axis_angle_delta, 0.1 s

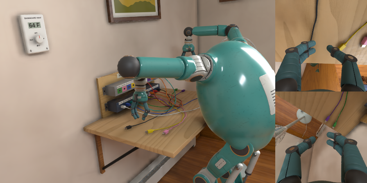R 522 -365 232, 9 -8 -99, 72 69 2, 29, tips 0 -23 146, 12 23 147, -12 22 146. L 342 348 64, 0 11 -99, -99 -14 -2, 29, tips 0 24 145, 12 -22 147, -12 -23 147. Base. Camera -558 1152 553, 72 -64 -27, -68 -73 -9

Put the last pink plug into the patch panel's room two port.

right position: -0.5 -0.1 0.2; rotation: 0.20 -0.98 -0.03 0.3; thumb: 0.0 0.0 0.0; index: 0.0 0.1 0.0; middle: 0.0 0.1 0.0
left position: -0.3 -0.1 0.2; rotation: 0.20 -0.98 -0.06 0.3; gripper: 2.9; thumb: 0.0 0.0 0.0; index: 0.0 0.0 0.0; middle: 0.0 0.0 0.0
base: -4.0 -0.9 0.0
